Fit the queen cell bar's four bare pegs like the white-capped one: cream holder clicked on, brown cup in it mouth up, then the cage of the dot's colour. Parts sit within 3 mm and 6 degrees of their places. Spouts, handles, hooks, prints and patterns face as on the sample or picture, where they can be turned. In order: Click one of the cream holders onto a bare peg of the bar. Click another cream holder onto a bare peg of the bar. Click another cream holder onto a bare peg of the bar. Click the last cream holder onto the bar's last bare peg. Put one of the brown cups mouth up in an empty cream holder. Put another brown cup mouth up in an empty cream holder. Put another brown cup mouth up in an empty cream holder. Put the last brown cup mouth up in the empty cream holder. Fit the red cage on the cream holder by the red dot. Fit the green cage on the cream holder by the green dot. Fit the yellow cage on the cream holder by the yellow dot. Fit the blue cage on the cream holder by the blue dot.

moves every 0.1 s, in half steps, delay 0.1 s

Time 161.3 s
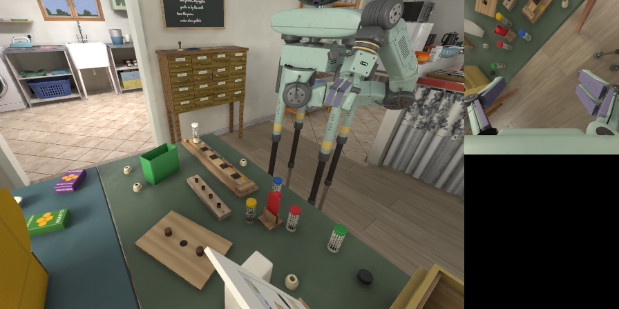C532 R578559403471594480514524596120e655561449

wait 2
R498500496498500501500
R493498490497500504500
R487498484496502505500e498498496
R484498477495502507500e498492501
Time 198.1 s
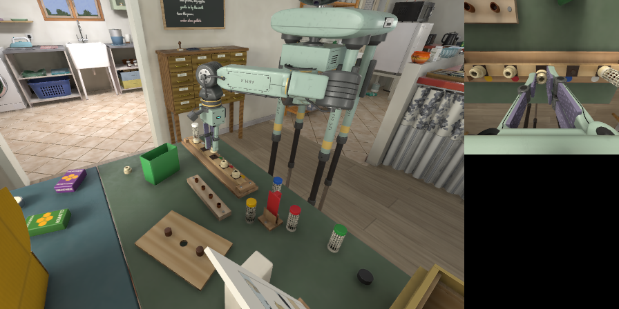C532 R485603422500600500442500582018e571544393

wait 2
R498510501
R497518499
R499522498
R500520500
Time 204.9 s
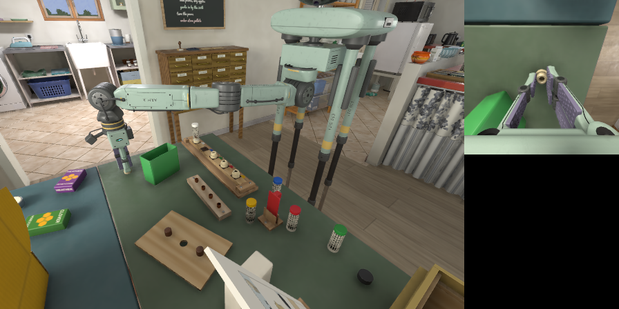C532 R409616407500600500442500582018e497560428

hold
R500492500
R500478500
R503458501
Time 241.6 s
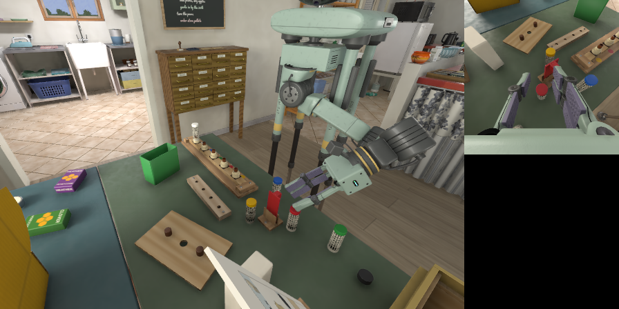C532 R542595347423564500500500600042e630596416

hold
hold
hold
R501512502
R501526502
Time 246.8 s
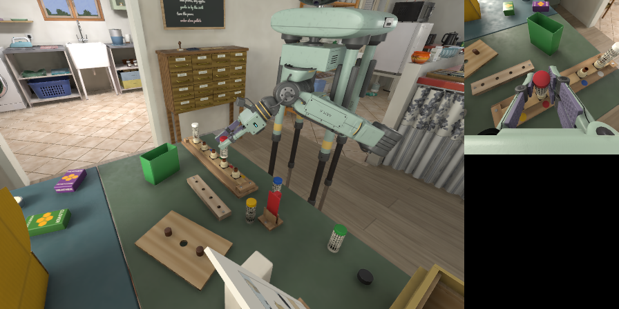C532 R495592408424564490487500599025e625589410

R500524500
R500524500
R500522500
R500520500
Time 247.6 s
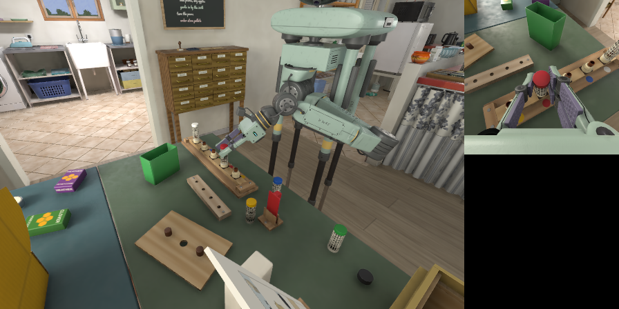C532 R495599408423563490487500599025e627594413

R500504500
hold
R500502500
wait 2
R500502500499500498510
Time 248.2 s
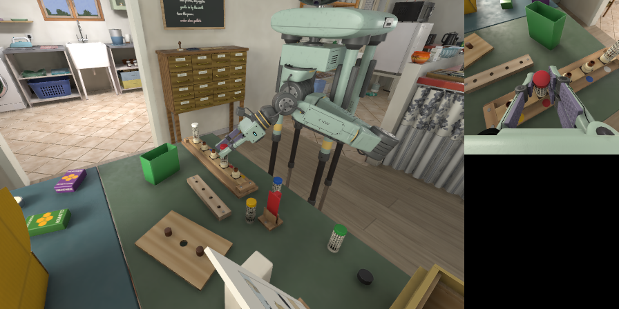C532 R495599408424564490487500599025e626594412

hold
hold
hold
hold
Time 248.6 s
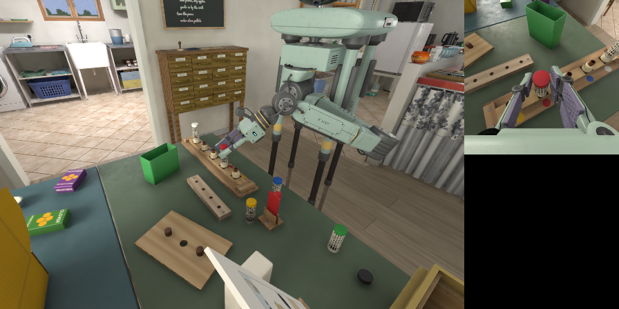C532 R495600408424564490487500599035e626593412

hold
R500496500500500500507
R500486500
R500466500
R500444500
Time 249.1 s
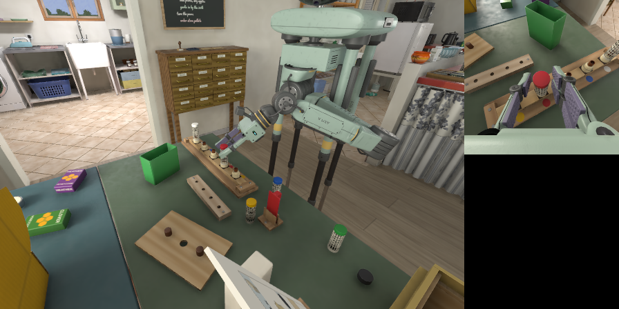C532 R495599408424564490487500599042e626592412

R511438487500496500500
R533444463500490500500
R552462439501482502500
R567484425501474502500
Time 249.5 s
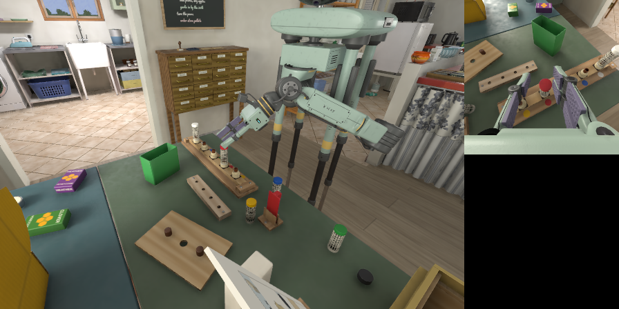C532 R498587405425565487484500599042e627585411

R572500418500466500500
R571504419500464500500
R571504419500462500500
R569504424499460498500
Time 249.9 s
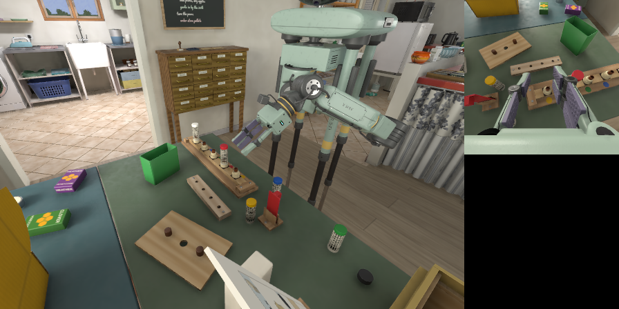C532 R513585389429564472463499593042e636586420

R566504428499460498500
R563502430500462500500
R563502430500462500500
R562502432499462498500
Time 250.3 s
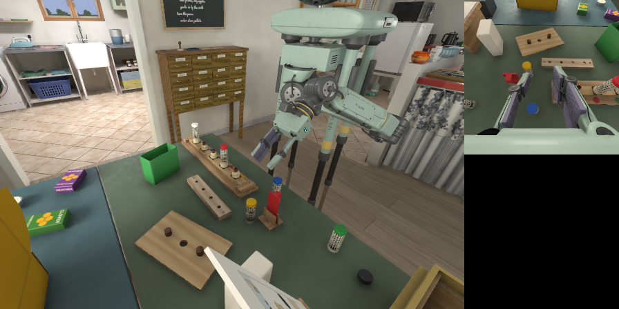C532 R527586373439564453438499579042e642586426

R562502432499462498500
R564502429500460500500
R570504426500460500500
R569504424500462500500
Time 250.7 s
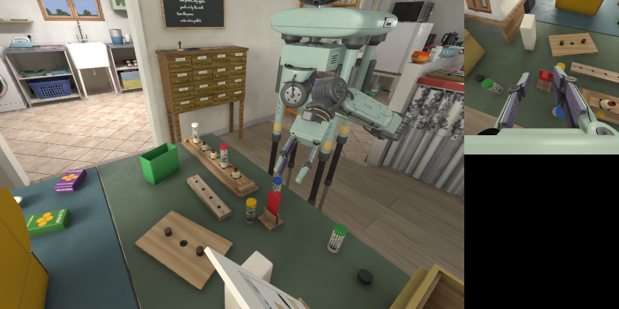C532 R542586356457565437417499555042e644584429

R572506420499462498500
R572510422499466498500
R568520427500472500500
R557528439500480500500
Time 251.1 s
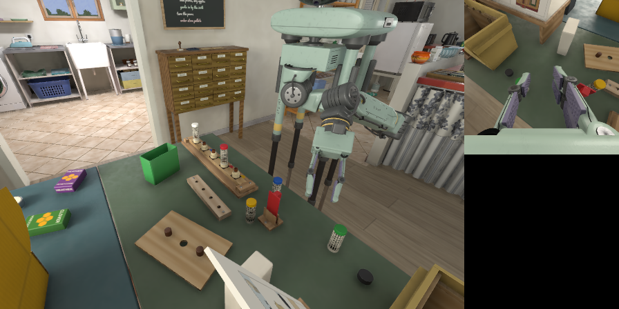C532 R555588341473565429406500535042e644583428

R536532461499488498500
R519530479499494498500
R505520493
hold
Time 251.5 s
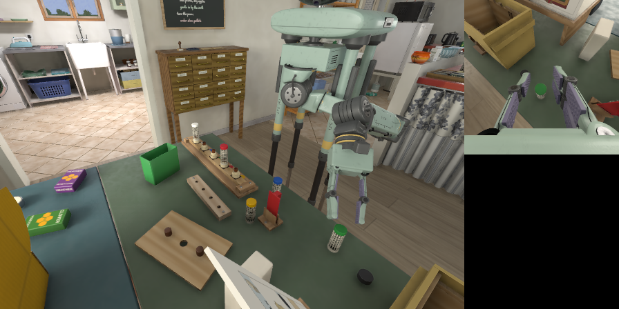C532 R564594332481565426403500525042e643586428

hold
R500500500
hold
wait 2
R500512500498500501500
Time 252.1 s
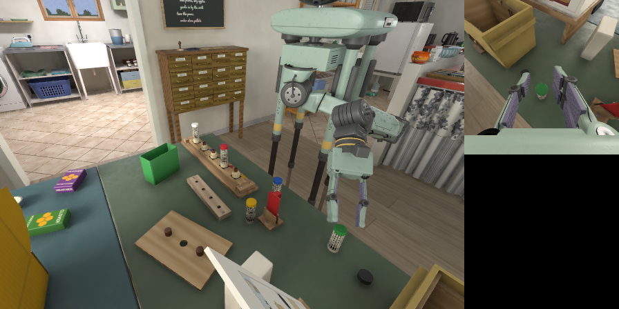C532 R564595332481565426403500525042e643586429

R500526500
R500540500
R500548500
R500548500
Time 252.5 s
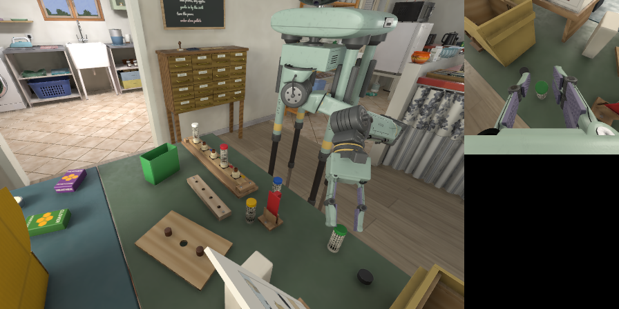C532 R564600332481564426403500525042e643590430

R500542500
R500530500
R501518502
hold
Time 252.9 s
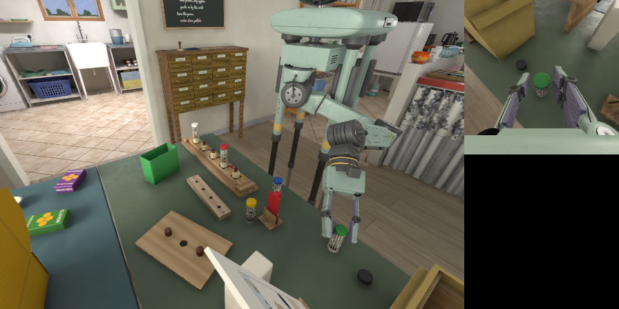C532 R564609332481564426403500525042e643596432

R500502500
R499500498500500500478
hold
R500500500
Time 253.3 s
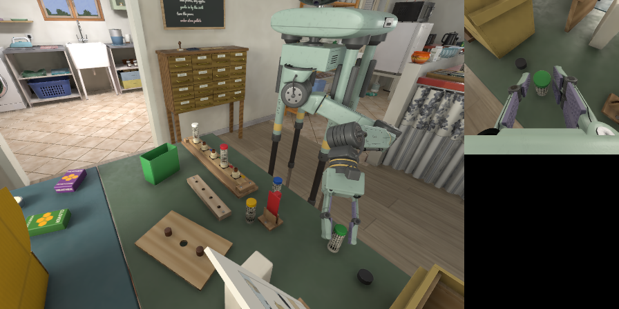C532 R564609332481564426403500525041e643596432

hold
hold
hold
hold
